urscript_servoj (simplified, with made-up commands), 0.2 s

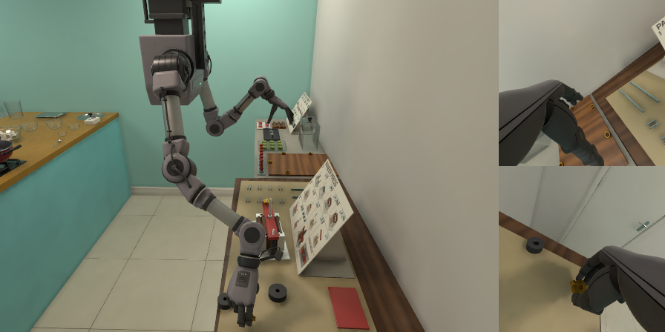R joints 5 34 52 -4 -63 99, 329 -688 58, 0 -1 -100, -20 -98 0, 21, tips 15 29 124, 22 65 125, 5 65 125, -12 41 57, -27 39 53. L joints 7 3 131 3 -101 2, 449 280 335, 0 0 -100, -100 0 0, 96, tips 15 12 123, 26 -105 124, 5 -106 125, -16 -106 122, -40 -102 103. Torso joints 683. Base. Camera 355 -1284 788, -4 91 -41, 100 4 0
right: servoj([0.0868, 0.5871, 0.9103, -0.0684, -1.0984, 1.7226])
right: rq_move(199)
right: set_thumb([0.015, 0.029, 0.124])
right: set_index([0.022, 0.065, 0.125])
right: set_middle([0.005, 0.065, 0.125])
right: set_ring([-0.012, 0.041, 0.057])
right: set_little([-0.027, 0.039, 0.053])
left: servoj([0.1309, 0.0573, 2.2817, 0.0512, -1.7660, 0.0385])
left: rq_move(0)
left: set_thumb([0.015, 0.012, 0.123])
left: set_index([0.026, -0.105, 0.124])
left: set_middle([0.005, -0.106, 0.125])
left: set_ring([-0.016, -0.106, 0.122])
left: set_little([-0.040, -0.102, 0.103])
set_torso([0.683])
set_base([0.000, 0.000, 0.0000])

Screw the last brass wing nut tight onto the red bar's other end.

right: servoj([0.0882, 0.5873, 0.9086, -0.0667, -1.0975, 1.7213])
right: rq_move(238)
right: set_thumb([0.017, 0.049, 0.118])
right: set_index([0.021, 0.055, 0.122])
right: set_middle([0.005, 0.054, 0.121])
right: set_ring([-0.011, 0.041, 0.057])
right: set_little([-0.027, 0.040, 0.051])
